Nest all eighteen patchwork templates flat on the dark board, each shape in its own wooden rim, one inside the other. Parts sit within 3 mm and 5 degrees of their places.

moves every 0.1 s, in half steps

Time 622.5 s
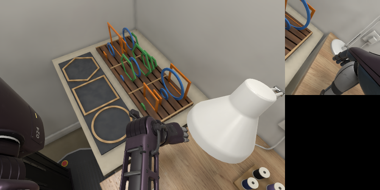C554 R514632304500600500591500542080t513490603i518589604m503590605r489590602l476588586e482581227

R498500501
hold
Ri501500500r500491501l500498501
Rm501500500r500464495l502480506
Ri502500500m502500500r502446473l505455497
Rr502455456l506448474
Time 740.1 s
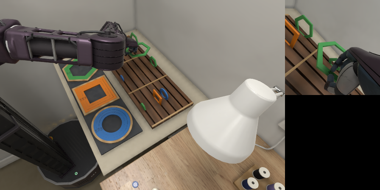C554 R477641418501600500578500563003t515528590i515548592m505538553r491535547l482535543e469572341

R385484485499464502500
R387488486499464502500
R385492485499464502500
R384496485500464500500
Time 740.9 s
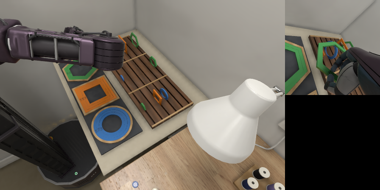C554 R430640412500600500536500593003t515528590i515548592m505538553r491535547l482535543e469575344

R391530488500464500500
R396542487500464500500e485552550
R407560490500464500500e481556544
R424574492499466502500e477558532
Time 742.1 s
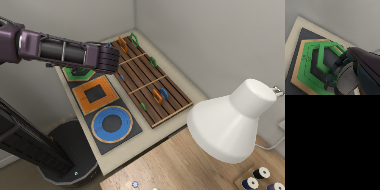C554 R406661409500600500497500600003t515528590i515548592m505538553r491536547l482535543e463593356

R502508501489490513500
R504512500485488518500
R502512501483488517500
R500510500483492511500
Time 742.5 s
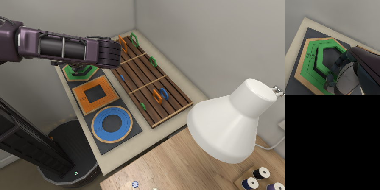C554 R406664408489599489489509599003t516528591i515548591m505538553r491536547l482535543e464588357

R499510502483496504500
R499512502489500500500
R497512501
R497510501
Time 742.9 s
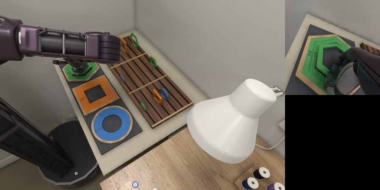C554 R406666408489598483488516598003t516527591i515548591m505538553r491536547l482535543e464587361

R498506506
R498508506506500500500
R499510504511500500500
R497512501513500501500
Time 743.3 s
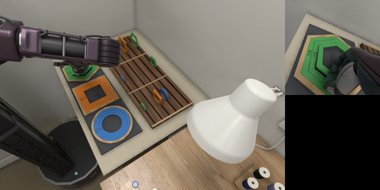C554 R406668409488599487488511599003t516527591i515548591m505538553r491536547l482535543e464589359

R498510499513500501500
R498508499511500500500
R498508499509500499500
hold
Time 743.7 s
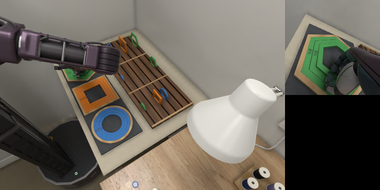C554 R406670409488599494488505599003t516527591i515548591m505538553r491536547l482535543e463593355

hold
Rt500513493
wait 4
R499500502
hold
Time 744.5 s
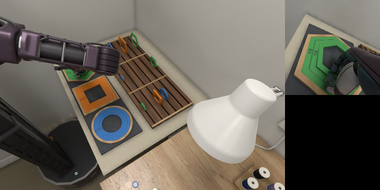C554 R406670409488599494488504599003t516527591i515548591m505538553r491536547l482535543e463593354

hold
R497500501
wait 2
Rt499507497i501493496
Rt500501500i500499500
Rt500498500i500502500
Rt500495500i499505500
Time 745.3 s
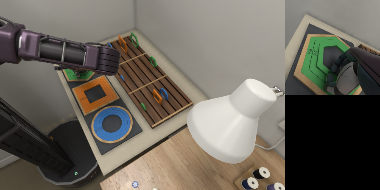C554 R406670410488599494488504599004t516527591i515548591m505538553r491536547l482535543e463593354

Rt500493500i499509500m500499502r500500501l500500501
Rt499496500i499507500m500500505r500499504l501498502
Rm500500505r500499503l500498504
Rm500500505r500498505l500499503
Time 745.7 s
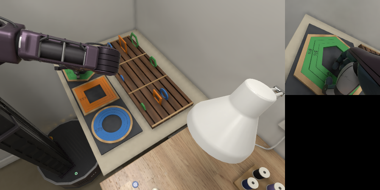C554 R406670410488599494488504599012t515522591i514556591m505537558r492535550l482533545e463593354

R497494501m500500504r500500503l500500502
R497486501m500499504r500501503l500501503
R508470507r500500502e511472504
R526454516r500500502l500500502e519448507
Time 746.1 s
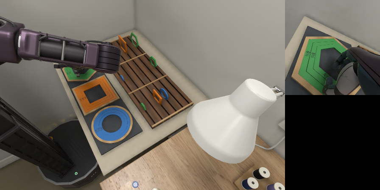C554 R407666410488599495488504599012t515522591i514557591m505536562r492535554l482534549e464591355

R531456521
R516476513r500499501
R503492503l501500501
hold
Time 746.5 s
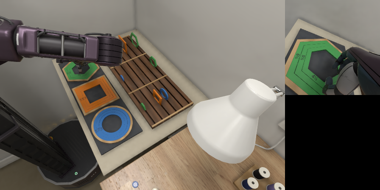C554 R411662412488599494488504599012t515522591i514557591m505536562r492534555l482533549e466585356

hold
Rl500499500
Rt500498503i500503505m500500504
Rt500490511i500513512m499502518
Rt499478514i503525514m499519536
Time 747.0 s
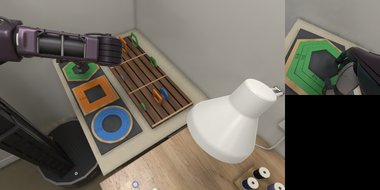C554 R411662412488599494488504599021t515517598i514565600m505536573r492534555l482532550e466584356

Rt501474510i505527507m500547538
Rt499477502i505517501m501546525
Rt498487498i504509498m501536508
Ri502504499m501517500
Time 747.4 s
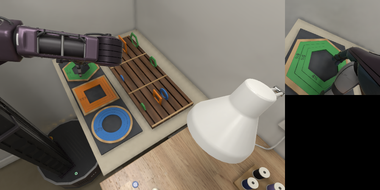C554 R411662412488599494488504599080t513491603i520589604m505584605r492534555l482532550e466585356

hold
Rt500499500
Rm500501500
hold
R499498502t500505501i500496501m500496500
R506492507500508500500t500517501i500485501m500488500
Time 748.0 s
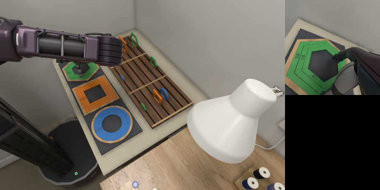C554 R411661412488599494488504599080t513492604i520587605m505588605r492534555l482532550e466584356

R514480514501516498500i500485501m500488500
R522472526500528496500t500514500i500488500m500488500
R532468538500536496500t500514500i500489500m500488500
R536468544500540496500t500516500i500488500m500488500
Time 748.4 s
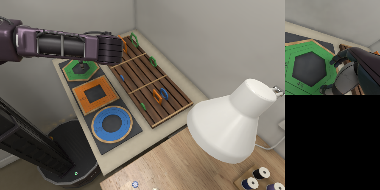C554 R416656418489599497509504600047t513511604i520570605m505572605r492534555l482532550e466583356

R540470546500540496500t500516500i500488500m500488500e499484525
R542472546500540494500t500511500i500488500m500488500e497486529
R543472549500540494500t500502500m500488500
R541474548498540495500t500502500i500494500m500495500
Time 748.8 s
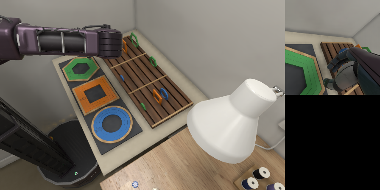C554 R425650427492600499536504593021t513523604i520556606m505557605r492534555l482532550e466581361

R541474550498540495500t500502500i500496500m500495500
R541476550500540494500i500498499m500499499
R542478551500542494500t500501500i500498500m500497500e491488539
R543478549500542494500t500502499i500498499m500498499e486486546
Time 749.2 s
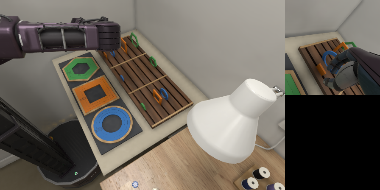C554 R435646437495600500561503579016t513525604i520553605m505555605r492534555l482532550e464579368

R542478551500540494500t499500500i500499500m500498500e486470552
R541480550500540496500t500503500m500499500e481462559
R541482550500540496500t500507498i499498499m500498499r500500499l500501499e477452564
R535486542500534496500t500499500i500501500m500500501r500500501l500500501e476460557
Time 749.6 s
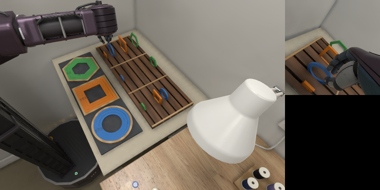C554 R443642447498600500580501560010t513530603i520551604m505552604r492534555l482533549e461572379

R528492532500526496500l500500501e478468545
R514496518500516496500m500501501r500500501e485484528
Rt500498501e493492512
hold
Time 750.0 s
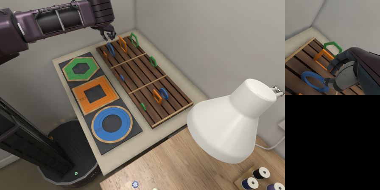C554 R447642451500600500586500552015t512525604i520553605m505553605r492533556l482533550e458568386

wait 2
R497500501
R497502501
R496520499
R495544496500498500500t500504500i500498501m500496500
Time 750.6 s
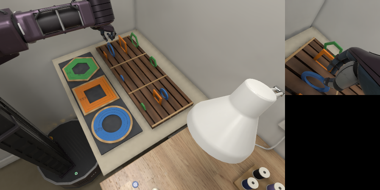C554 R446643451500600500585500552015t512525605i520553605m505553605r492533556l482533550e458569386

R497546497t500506500i500497501m500495500
R499530497i500496500m500495500
R498512499t500505500i500494500m500494500
R496504499t500505500i500494500m500494500
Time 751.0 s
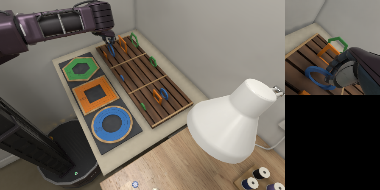C554 R446650450500600500585500553005t513531605i520549606m505548606r492533556l482533550e457574386

Rt500501500i500494500m500499500
Rt500503499i500496499m500498499
R497496501t501508497i499497498m499496497r500500499l501500499
R497490501t502514495i498496498m499494497r500500497l501500498
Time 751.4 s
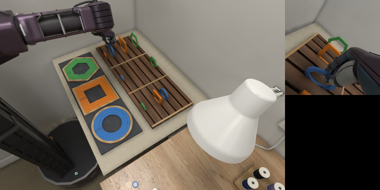C554 R446650450500600500585500553003t512530605i521546606m506546606r492533556l482533550e457574386

R497474501t502515495i498495498m499493497e505476498
R498460499l501500498
R496464499r500500498l501500498
Rt501513495i499493497r500500498
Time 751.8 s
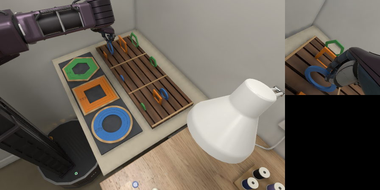C554 R446644450500600500585500553002t513532605i520547606m505546606r492533553l483533548e458569385

hold
Rr500500498l500500498
hold
R497490497499500502500e503484497
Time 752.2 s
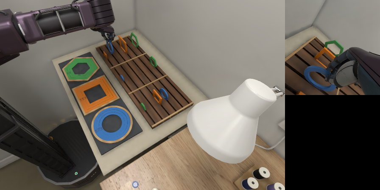C554 R446644450500600500585500553002t512532605i520546605m505546606r492533551l483533546e458569385

R500470483496500505500r500500498l500500498e507456492
R504456461494500510500
R510456429490500513500e532452440
R515468401489500517500e540460413
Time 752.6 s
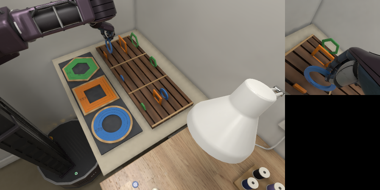C554 R447638445495600497585505553002t512532605i520546605m505546606r492533549l482533544e461561379

R518480387488500519500r500501499l500501499
R517492384488500519500
R515500385487500516500
R515504385486500518500
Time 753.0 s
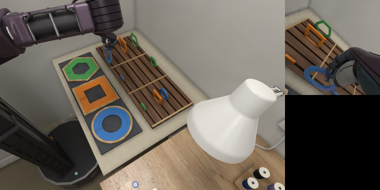C554 R451635420482598489583521551002t512532605i520546605m505546606r492534548l482534543e468557358

R516508386486500518500r499501499l500501500
R517512384488500519500
R516514386489500517500
R516516386489500517500
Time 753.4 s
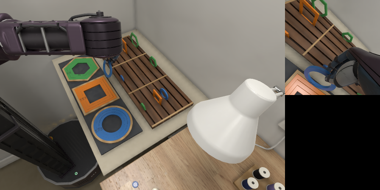C554 R454636400471594483580533550002t512532605i520546605m505546606r491535547l482535543e469558335

R516518388486500518500e474530378
R516520388486500518500r500501500
R516522388487500516500
R516522388489500517500
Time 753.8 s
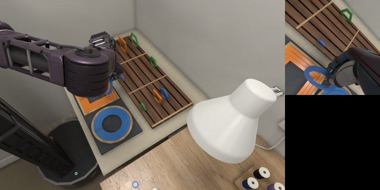C554 R457640377460588476575547546002t512532605i520546605m505546606r491535547l482535543e462564311

R516524388488500519500
R518526389486500518500
R517528391487500516500
R516526399488500515500
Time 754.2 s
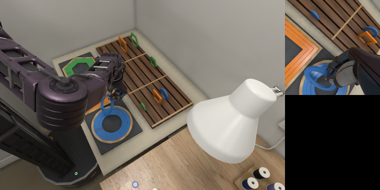C554 R460645351448580469568561542002t512532605i520546605m505546606r491536547l482535543e452567296

R512524419490500513500e474500468
R508518445494500510500e489496485
R504510474e497494497
hold
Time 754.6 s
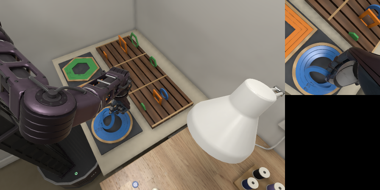C554 R462649339442574466563567539002t512532605i520546605m505546606r491536547l482535543e448567291

hold
hold
hold
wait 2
R500500504
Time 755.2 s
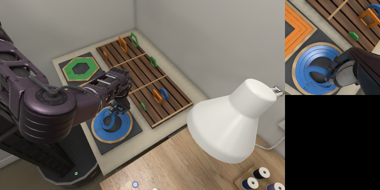C554 R462649338442574466563567539002t512532605i520546605m505546606r491536547l482535543e448566291

hold
hold
hold
R504512501498496499500
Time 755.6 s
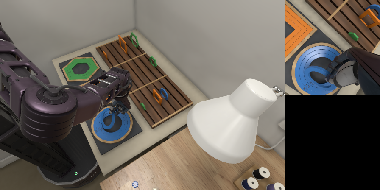C554 R462649339443574466563567539002t512532605i520546605m505546606r491536547l482535543e449566292

R507524503498494499500
R507528503
R503526503
R508532507
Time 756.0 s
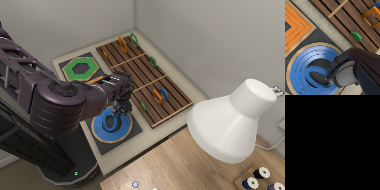C554 R464655339443574463562567540002t512532605i520546605m505546606r491536547l482535543e452567295

R513542511t500509497i499495498m500494497
R515544512t500503499i500498499m500498499
R510540508501500498500t500499500i500501500m500501500
R503526503505500493500t500496500i500503500m500503500
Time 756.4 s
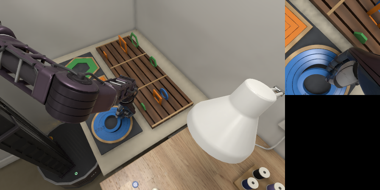C554 R467663341444574464562567540005t512531605i521548606m505549607r491536547l482535543e457568302

R497512501509500488500t500495500i500504500m499504499
R496504499514500480500t501494500i500506500m500506499r500500501l500500501
R498504499518500470500i499504500m500504499r500499505l500499504
R501502503522500466500t501498500r500500504
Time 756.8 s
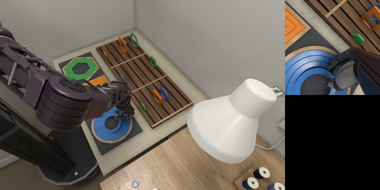C554 R467665341456585471572552546016t513525605i520554606m505554605r491535550l482534545e454568298

R500500504521500467500m501500500r500499503l500499502
R497498503515500478500i500499500m500499500r500500502l501499503
R496500500509500488500
R493500497r500500502
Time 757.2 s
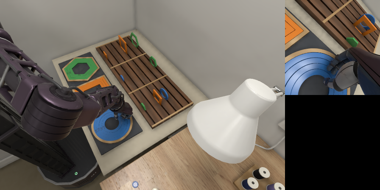C554 R467665341468593480578538550015t513525605i520553606m505553605r492535553l482533549e450567293

R489500496r500500502l500500502
R491500496
hold
Rr500499501
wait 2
